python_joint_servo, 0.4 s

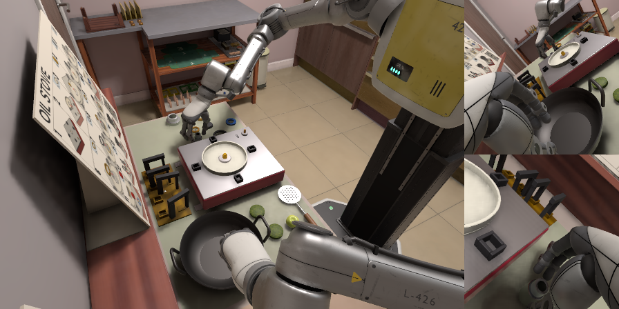R joints 13 68 -41 111 37 -41 37, 563 -407 40, 0 0 -100, 97 25 0, 40, tips 14 23 134, 26 79 136, 7 78 135, -11 44 71. L joints 55 48 -51 86 110 -62 -57, 666 140 158, 0 -20 -98, 1 98 -20, 26, tips 15 -30 134, 25 -71 135, 7 -72 135, -11 -43 71. Torso joints 794. Base. Camera 799 350 699, -32 -64 -69, -90 44 1
right.servo_j([0.225, 1.187, -0.714, 1.931, 0.649, -0.724, 0.643])
right.gripper.move(0.040)
right.move_thumb(0.014, 0.023, 0.134)
right.move_index(0.026, 0.079, 0.136)
right.move_middle(0.007, 0.078, 0.135)
right.move_ring(-0.011, 0.044, 0.071)
left.servo_j([0.964, 0.832, -0.891, 1.495, 1.921, -1.082, -0.990])
left.gripper.move(0.026)
left.move_thumb(0.015, -0.030, 0.134)
left.move_index(0.025, -0.071, 0.135)
left.move_middle(0.007, -0.072, 0.135)
left.move_ring(-0.011, -0.043, 0.071)
torso.move(0.794)
base.move(0.000, 0.000, 0.000)

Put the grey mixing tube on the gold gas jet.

right.servo_j([0.217, 1.167, -0.718, 1.910, 0.630, -0.712, 0.639])
right.move_thumb(0.014, 0.022, 0.134)
right.move_index(0.027, 0.078, 0.136)
left.move_thumb(0.015, -0.029, 0.133)
